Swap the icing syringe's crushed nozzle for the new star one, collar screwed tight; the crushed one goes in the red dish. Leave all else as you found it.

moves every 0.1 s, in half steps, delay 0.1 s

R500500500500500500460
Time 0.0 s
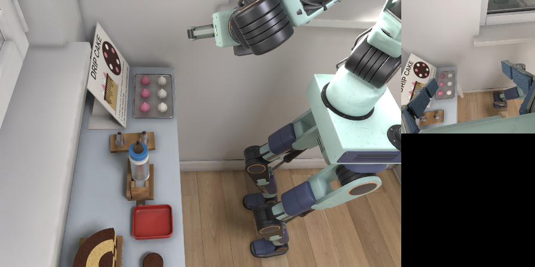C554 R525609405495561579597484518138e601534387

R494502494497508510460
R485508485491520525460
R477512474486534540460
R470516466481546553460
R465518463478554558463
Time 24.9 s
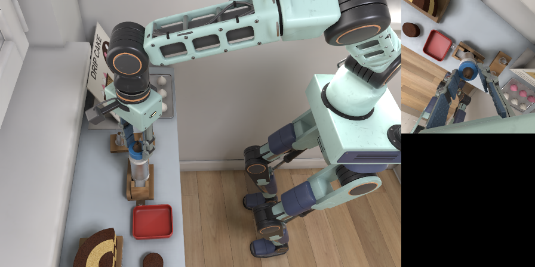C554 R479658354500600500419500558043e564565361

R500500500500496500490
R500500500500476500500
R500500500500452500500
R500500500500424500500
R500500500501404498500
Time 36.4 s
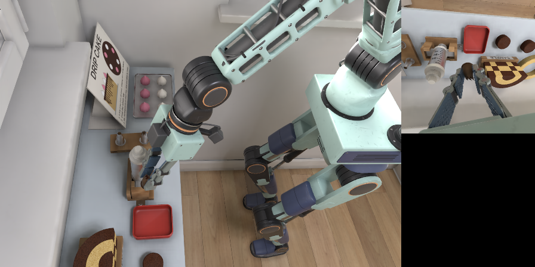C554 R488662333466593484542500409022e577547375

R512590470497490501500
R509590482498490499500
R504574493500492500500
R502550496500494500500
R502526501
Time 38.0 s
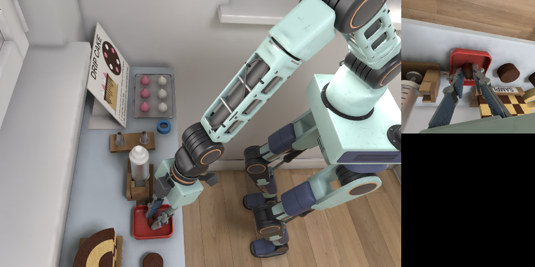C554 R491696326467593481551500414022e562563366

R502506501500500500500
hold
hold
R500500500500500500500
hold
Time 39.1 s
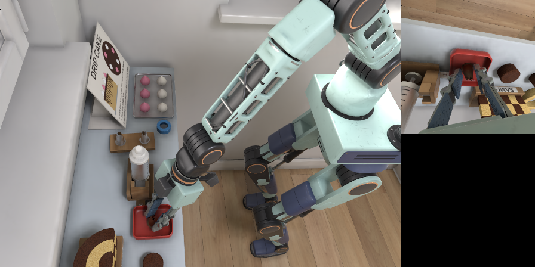C554 R491696326467592480551500414034e562563366

hold
R507482504501500498500
R517458511
R527436526500504500500
R535426541500510500510
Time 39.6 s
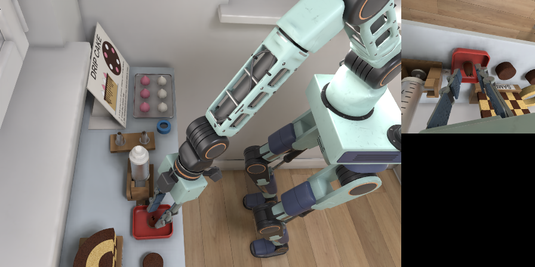C554 R494688328467592481550500413034e567556369

R536434564501516498500
R532452585501518498500
R521470602501518498500
R512480609501520498500
R501488609501520498500
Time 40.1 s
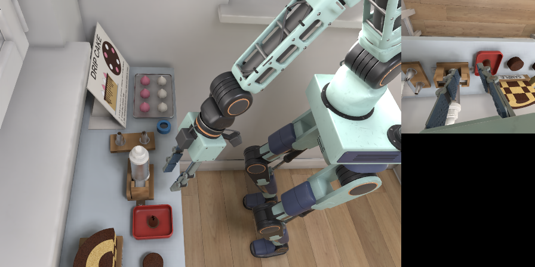C554 R501675351465593486536500407044e579544381

R489496610501520498500
R472502608501518498500
R462508602501518498500
R447516594500518500500
R440522583502518501500
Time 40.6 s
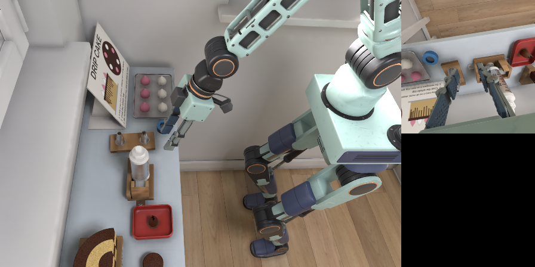C554 R493676380464593492519499402044e574544393

R447530558502516501500
R460534528502510501500
R477524513
R492510502
R500500500499502502500
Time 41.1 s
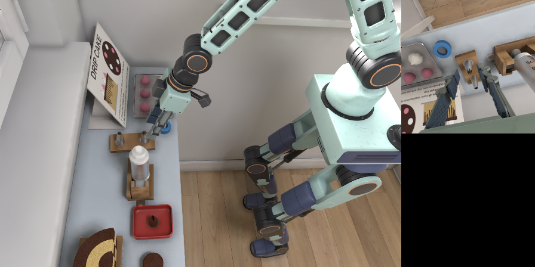C554 R484683389463593496511500401044e565550394

hold
R500500500500500500500
hold
hold
R495510497
R487524495
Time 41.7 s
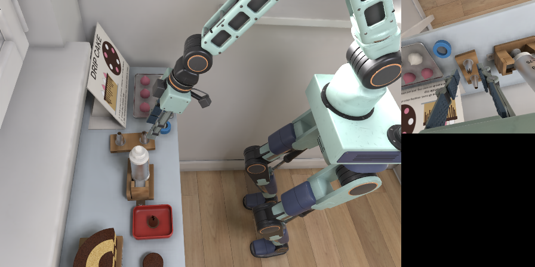C554 R484683388463593496511500401044e565550394

R482536495
R483538498500500500487
R487534500
R489526499
R494514499
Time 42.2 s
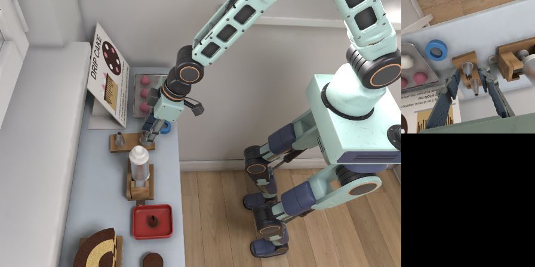C554 R480692388463593496511500401032e557557394

hold
hold
R500500500500500500488
hold
hold
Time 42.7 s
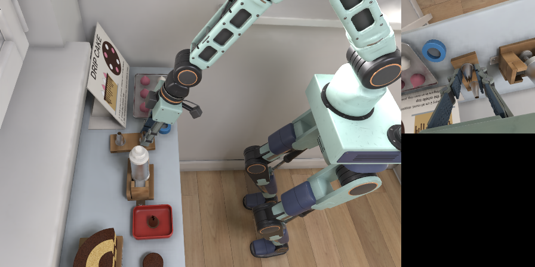C554 R479693387463593496511500401029e557558394

hold
hold
hold
R500478500500500500495
R501452498500498500500
R501426494500494500500
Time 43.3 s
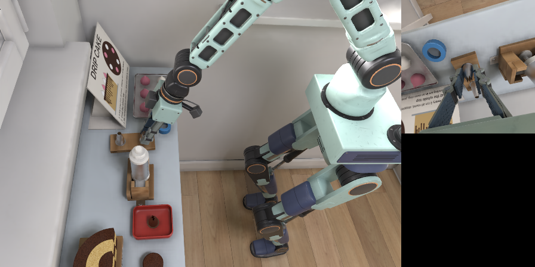C554 R479690387463593496511500401023e560555394

R500412487500490500500
R498404474500490500500
R499406463500490500500
R500412450501488498500
R499418438500488500500
